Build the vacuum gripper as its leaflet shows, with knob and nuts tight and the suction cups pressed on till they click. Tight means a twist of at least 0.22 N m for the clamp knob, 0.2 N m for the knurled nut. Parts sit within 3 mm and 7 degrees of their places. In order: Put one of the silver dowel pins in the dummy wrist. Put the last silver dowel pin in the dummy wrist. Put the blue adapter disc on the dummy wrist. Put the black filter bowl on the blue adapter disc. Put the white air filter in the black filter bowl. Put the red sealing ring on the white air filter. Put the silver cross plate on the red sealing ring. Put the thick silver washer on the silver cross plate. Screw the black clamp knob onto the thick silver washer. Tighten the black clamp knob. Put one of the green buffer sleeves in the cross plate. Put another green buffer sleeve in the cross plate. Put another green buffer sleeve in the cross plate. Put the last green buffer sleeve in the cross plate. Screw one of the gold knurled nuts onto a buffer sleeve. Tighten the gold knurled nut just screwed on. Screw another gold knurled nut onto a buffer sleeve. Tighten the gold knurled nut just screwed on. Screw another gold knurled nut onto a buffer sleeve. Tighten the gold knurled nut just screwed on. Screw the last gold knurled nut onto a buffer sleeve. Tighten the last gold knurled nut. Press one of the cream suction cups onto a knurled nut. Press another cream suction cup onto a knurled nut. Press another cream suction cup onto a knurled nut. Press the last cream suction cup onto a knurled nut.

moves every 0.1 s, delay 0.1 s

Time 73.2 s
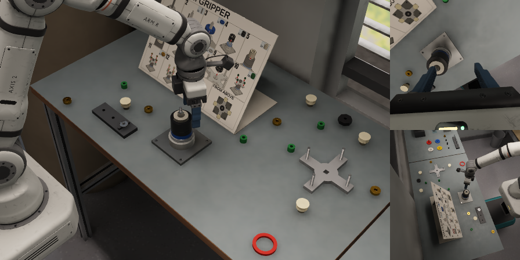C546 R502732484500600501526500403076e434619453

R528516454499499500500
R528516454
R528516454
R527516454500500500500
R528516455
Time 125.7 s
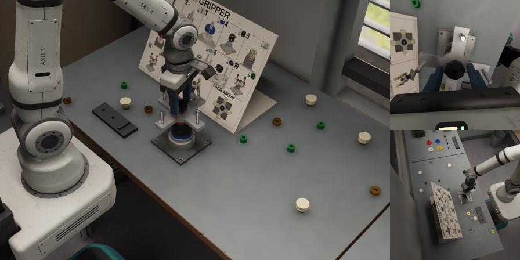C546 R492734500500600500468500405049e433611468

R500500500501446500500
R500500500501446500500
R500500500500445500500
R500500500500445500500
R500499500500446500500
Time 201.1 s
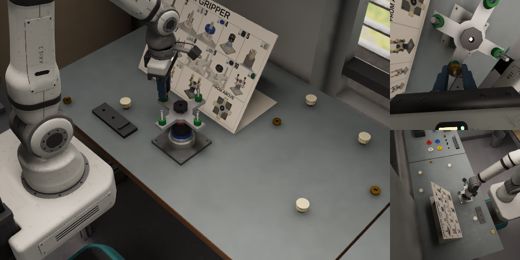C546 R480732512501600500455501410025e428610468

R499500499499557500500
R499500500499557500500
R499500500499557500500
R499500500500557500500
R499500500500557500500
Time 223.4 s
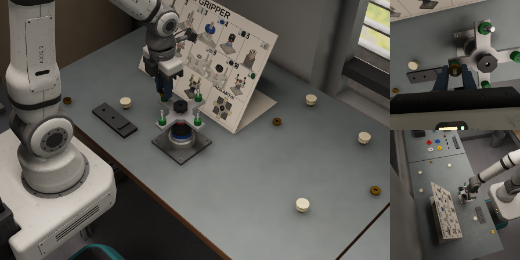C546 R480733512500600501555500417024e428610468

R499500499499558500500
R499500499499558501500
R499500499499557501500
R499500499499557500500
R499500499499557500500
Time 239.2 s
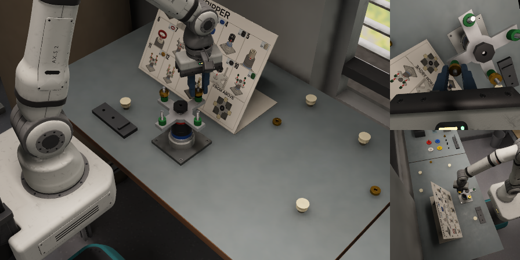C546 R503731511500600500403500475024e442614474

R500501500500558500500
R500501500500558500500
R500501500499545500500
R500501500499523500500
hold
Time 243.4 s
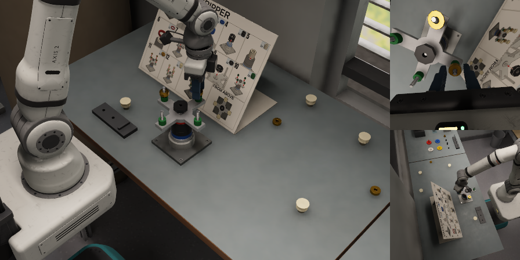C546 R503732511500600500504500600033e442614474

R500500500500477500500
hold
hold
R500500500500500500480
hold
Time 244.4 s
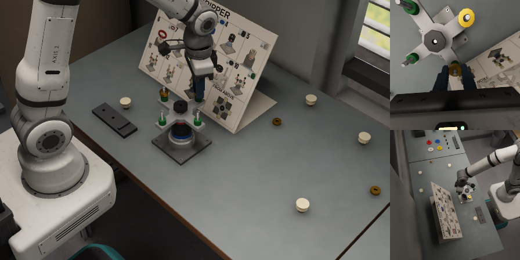C546 R503732511500600500473500596024e442614474

R500499500500535500500
R500499500500551499500
R500500500499556499500
R500499500499557500500
R500499500499557500500
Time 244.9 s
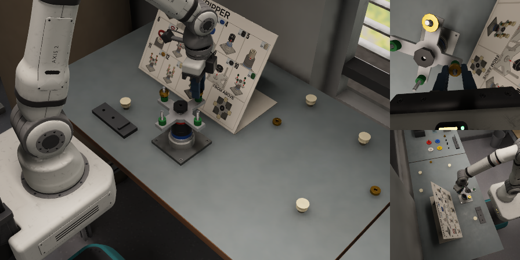C546 R503732511500600500553500585024e442614474

R500499500499557500500
R500499500499557500500
R500499500499557500500
R500499500499557500500
R500499500500557500500
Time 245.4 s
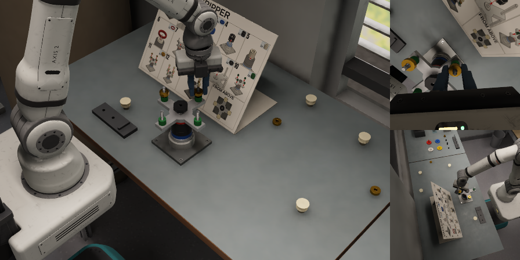C546 R503732511500600500600500509024e442614474

R500500500500557500500
R500500500499557500500
R500500500499557500500
R500500500500557500500
R500500500500557500500
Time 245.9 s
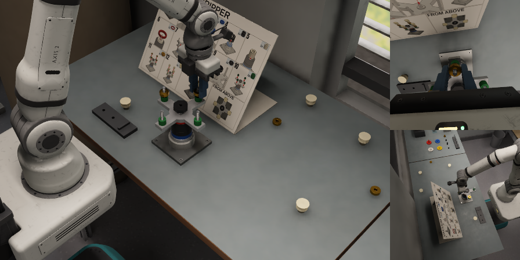C546 R503732511500600500551500414024e442614474

R500500500499557500500
R500499500499558500500
R500499500499558499500
R500499500499557499500
R500500500499557500500
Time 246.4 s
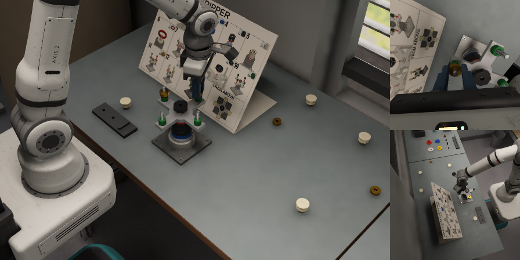C546 R503732511500600500452500412024e442614474

R500500500499557500500
R500500500499557500500
R500500500499557500500
R500500500499557500500
R500500500499557500500
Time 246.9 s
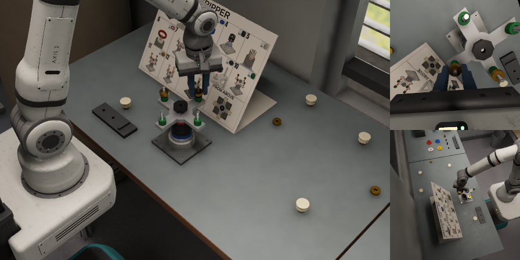C546 R503732511500600500401500486024e442614474

R500500500499557500500
R500500500500557500500
R500499500500545500500
R500499500500523500500
R500499500500507500500
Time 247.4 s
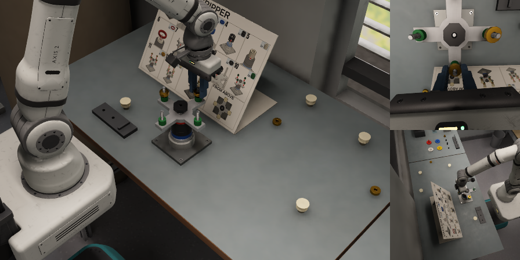C546 R503732511500600500427500569024e442614474

hold
hold
R500499500500500500510
R500499500500500500509
hold
hold
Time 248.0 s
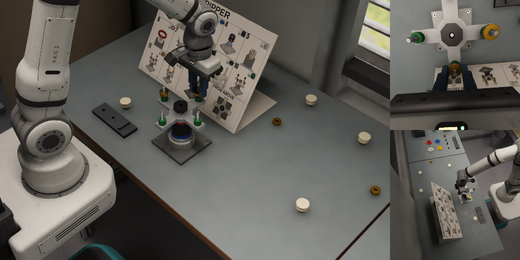C546 R503732511500600500429500570030e442614474

R500500500
hold
R500500500500487500500
R500500500500465500500
R500500500500449500500
R500500500500444500500
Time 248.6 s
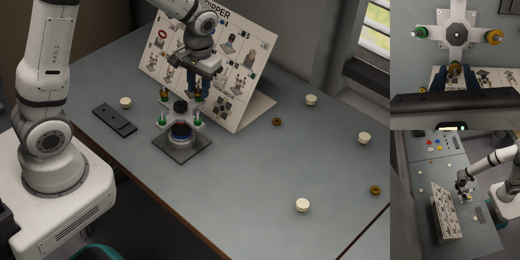C546 R503732511500600500415500553033e442614474

R500500500501443500500
R500500500501443501500
R500500500500443501500
R500500500500443500500
R500500500501443500500
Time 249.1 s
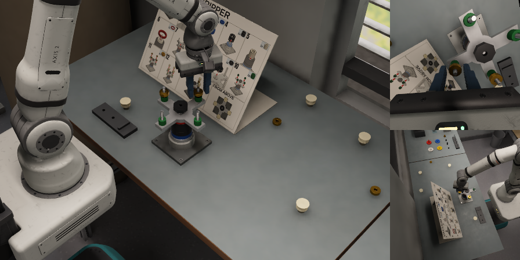C546 R503732511500600500415500447033e442614474

R499499499501443500500
R500500500501443500500
R500500500500443500500
R500500500500443501500
R500499500500443501500
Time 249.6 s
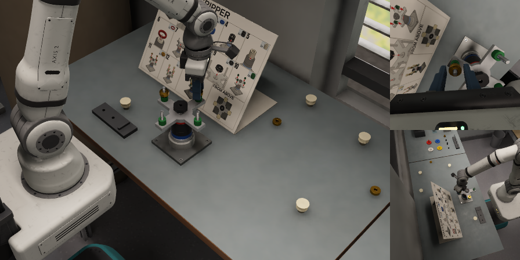C546 R503732511500600500502500400033e442614474

R500500500501443500500
R500500500501443500500
R500500500500443500500
R500500500500443500500
R500500500500443500500
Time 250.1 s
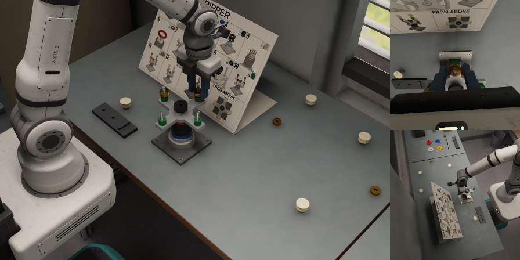C546 R503732511500600500587500450033e442614474

R500499499501443500500
R500499500501443500500
R500500500500443500500
R500500500500443500500
R500500500500443500500
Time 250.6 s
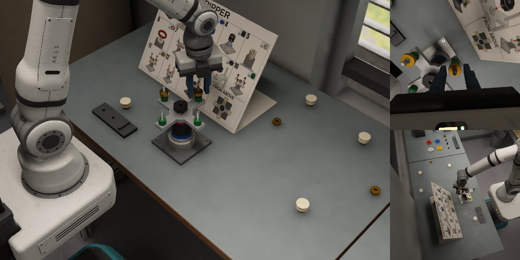C546 R503732511500600500588500548033e442614474

R500500500501443500500
R499500500501443501500
R500500500500443501500
R500500500500443500500
R500500500501455500500
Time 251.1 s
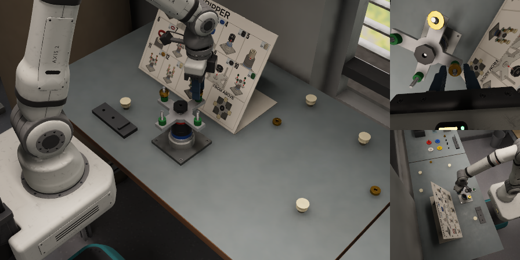C546 R503732511500600500504500600033e442614474

R500499500501477500500
hold
R500500500
R500500500500500500480
hold
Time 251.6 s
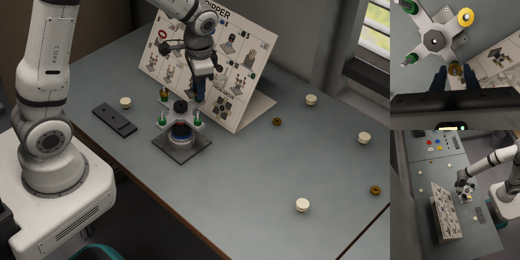C546 R503732511500600500474500596033e442614474

hold
hold
hold
hold
R499500500500512500500
R499500500500534500500
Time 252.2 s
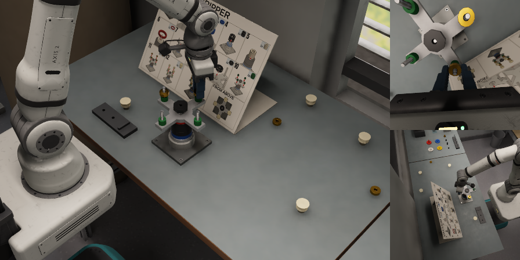C546 R503732511500600500475500597024e442614474

R499500500499551500500
R499500500499557500500
R499500500499558500500
R499500500499558500500
R500500500499557500500
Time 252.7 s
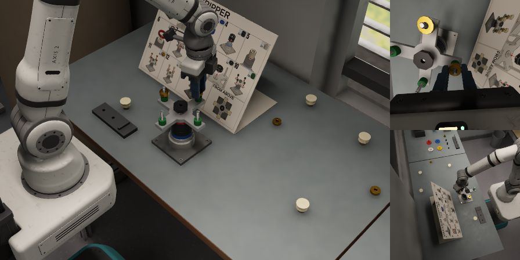C546 R503732511500600500553500585024e442614474

R500500500499557500500
R500500500499558500500
R500500501499558500500
R500500501499557500500
R500500501500557500500
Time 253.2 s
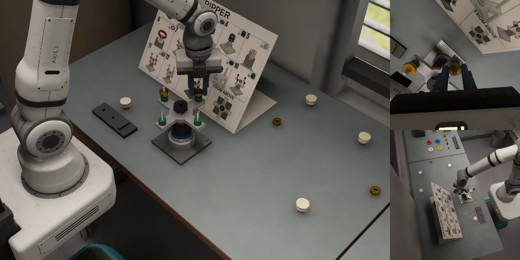C546 R503732511501600500600499498024e442614474

R500500501500557500500
R500500501500557500500
R500500500500557500500
R501500500500557500500
R501500500499557500500
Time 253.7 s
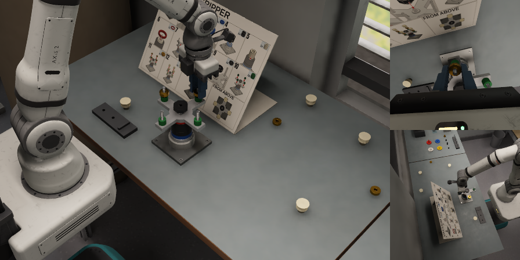C546 R503732511500600500551500414024e442614474

R501500500499557500500
R501500500499557500500
R501500500499557499500
R501500500499557499500
R501500500499558500500
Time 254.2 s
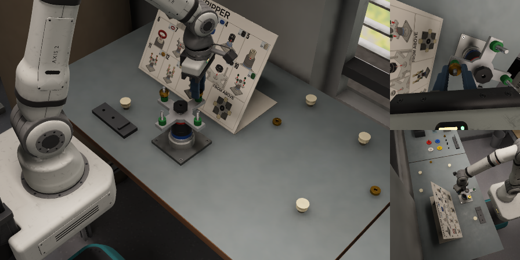C546 R503732511500600500452500412024e442614474

R501500500499558500500
R500500499499557500500
R500500499499557500500
R500500499499557500500
R500500499499557500500
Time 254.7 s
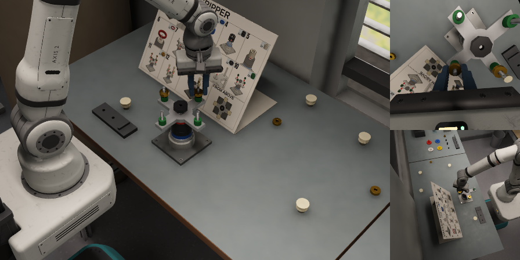C546 R503732511500600500400500506024e442614474

R500500499499557500500
R500500499499545500500
R500500499499523500500
hold
hold
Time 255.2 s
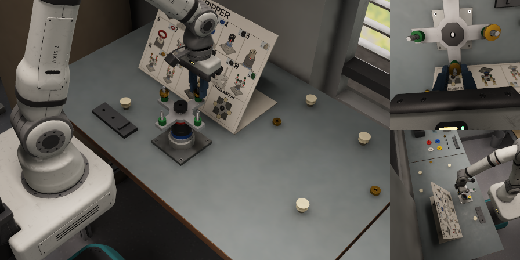C546 R503732511500600500429500570024e442614474

R500500500500500500510
R500500500500500500509
hold
hold
R500500500500496500500
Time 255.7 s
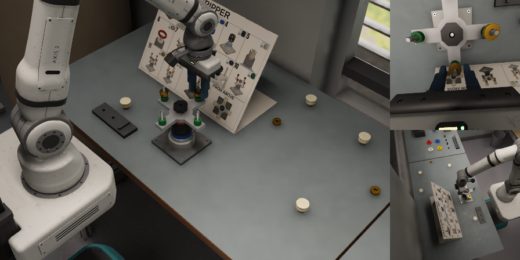C546 R503732511500600500429500570033e442614474

R500500500500477500500
R500500500500456500500
R499499500500445500500
R499499500500443500500
R500500500501443501500
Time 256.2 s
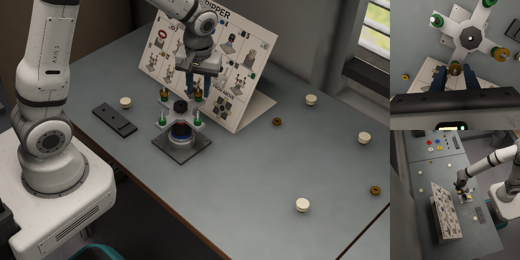C546 R503732511500600500400500505033e442614474

R500500500501443501500
R500500500501443500500
R500500500500443500500
R500500499500443500500
R500500500500443500500
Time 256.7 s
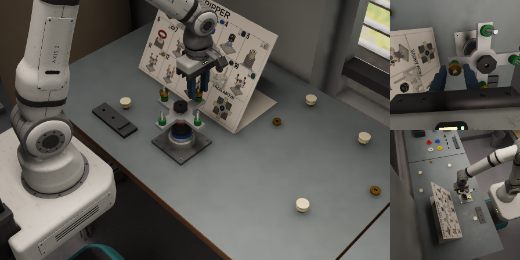C546 R503732511500600500436500423033e442614474

R500499500501443500500
R500499500501443501500
R500500500500443501500
R500500500500443500500
R500500500501443500500
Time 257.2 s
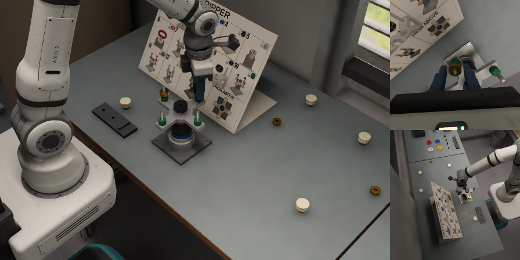C546 R503732511500600500542500409033e442614474

R500500499501443500500
R500500500500443500500
R500500500500443500500
R500500500500443500500
R500500500501443500500
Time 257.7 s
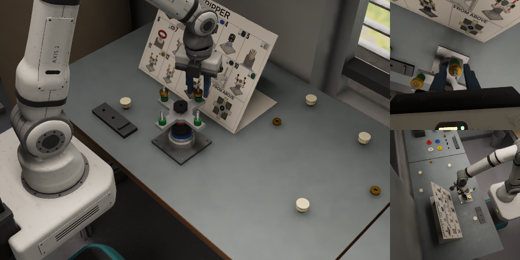C546 R503732511500600500598500479033e442614474

R500500500501443500500
R500500500500443500500
R500500500500443500500
R500499500500443500500
R500499500501443500500
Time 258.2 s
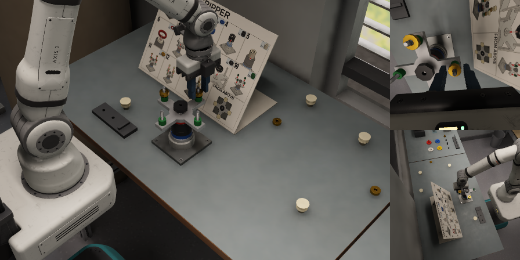C546 R503732511500600500561500579033e442614474

R500500500501443501500
R500500500500443501500
R500500500500447500500
R500500500501466500500
R499500499501486500500
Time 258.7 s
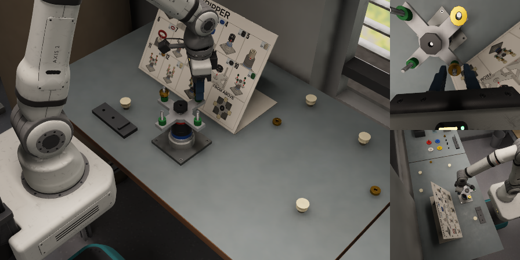C546 R503732511500600500476500597033e442614474

hold
R500499500500500500480
hold
hold
hold
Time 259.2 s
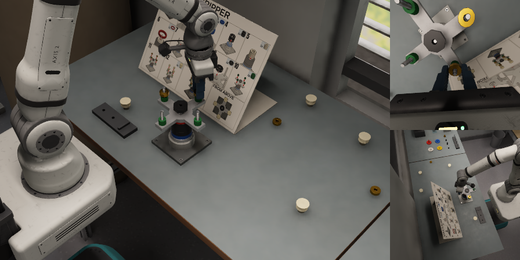C546 R503732511500600500473500596025e442614474

R500500500500504500500
R500500500499523500500
R500501500499544500500
R500501500499555499500
R500501500499557499500
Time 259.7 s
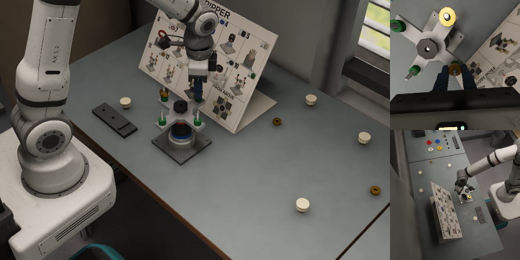C546 R503732511500600500525500597024e442614474

R500500500499557500500
R500500500499557500500
R500500500499557500500
R500500500499557500500
R500500500499557500500
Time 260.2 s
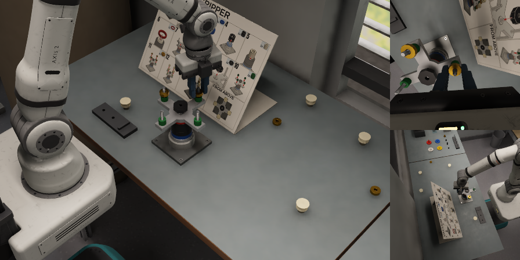C546 R503732511500600500592499539024e442614474

R500500500499557500500
R500500500499557500500
R500500500500557500500
R500500500500557500500
R500501500500557500500
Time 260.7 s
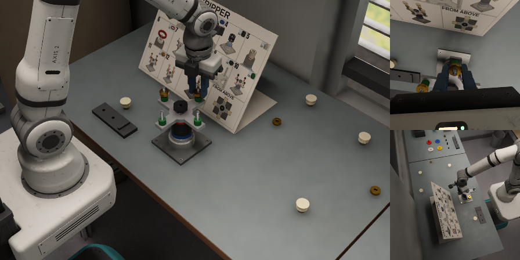C546 R503732511500600500575500433024e442614474

R500501500499558500500
R500501500499558500500
R500500500499557500500
R500500500499557500500
R500500500499557500500
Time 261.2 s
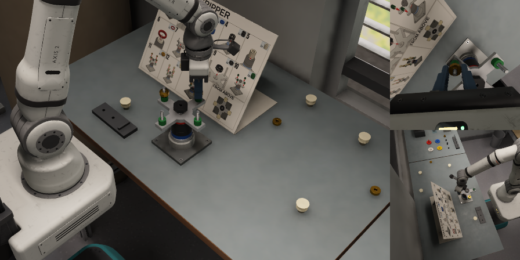C546 R503732511500600500491500400024e442614474

R500500500499557500500
R500500500499557500500
R500500500499557500500
R500500500499557500500
R500500500499557500500
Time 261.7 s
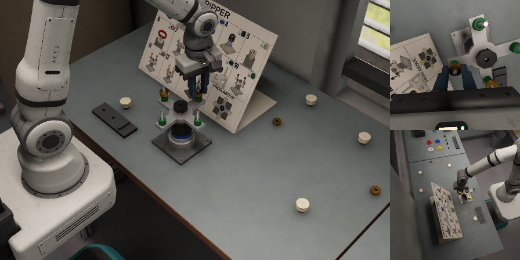C546 R503732511500600501410500456024e442614474

R500500500499557500500
R500500500499557500500
R500500500499557500500
R500500500499554500500
R500500500499535500500
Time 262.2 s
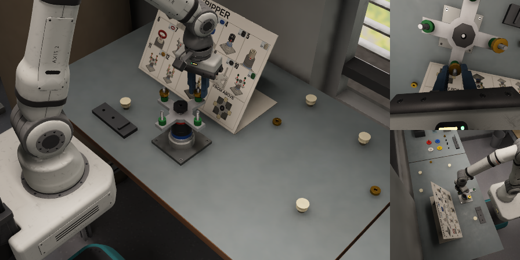C546 R503732511500600500421500561024e442614474

hold
R500500500500502500500
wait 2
R500500500500500500510
R500500500500500500509
hold
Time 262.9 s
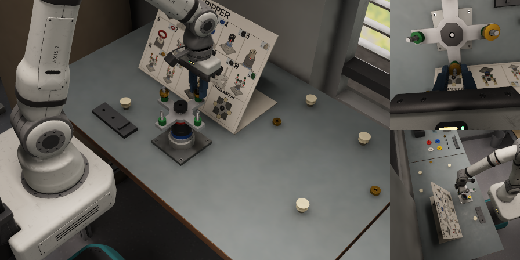C546 R503732511500600500429500570026e442614474

hold
R500500500500496500500
R500500500500479500500
R500500500500460500500
R500500500501449500500
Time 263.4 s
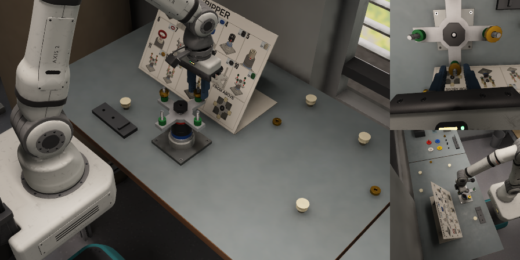C546 R503732511500600500416500555033e442614474

R500500500501447500500
R500500500500447500500
R500500500500447500500
R500500500500447501500
R500500499501448501500
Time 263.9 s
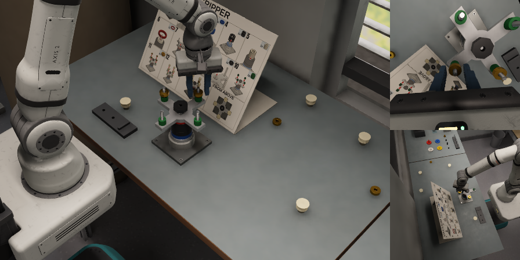C546 R503732511500600500407500464033e442614474

R500500500501448500500
R499499500501447500500
R499499500500447500500
R500500500500447500500
R500500500500447500500
